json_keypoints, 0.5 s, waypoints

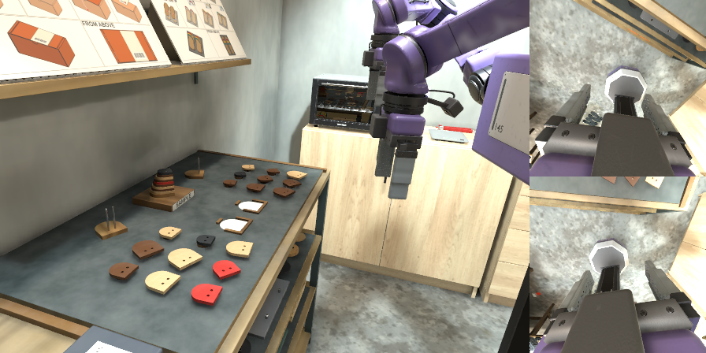R 386 -178 309, 0 0 -100, 0 -100 0, 94. L 421 170 215, 0 0 -100, 0 -100 0, 94. Base. Camera 610 791 443, 5 -93 -36, -100 -7 4
{"right": {"points": [385.4, -177.9, 428.7, 385.4, -120.8, 308.8, 385.6, -234.8, 308.7]}, "left": {"points": [421.1, 170.4, 335.4, 421.0, 113.2, 215.5, 420.8, 227.2, 215.3]}, "base": [0.0, 0.0, 0.000]}

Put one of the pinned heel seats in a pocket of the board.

{"right": {"points": [385.2, -177.9, 428.9, 385.3, -120.8, 308.9, 385.5, -234.8, 308.9]}, "left": {"points": [420.1, 170.7, 335.6, 420.3, 113.6, 215.6, 420.1, 227.6, 215.6]}, "base": [30.5, 0.7, 0.052]}
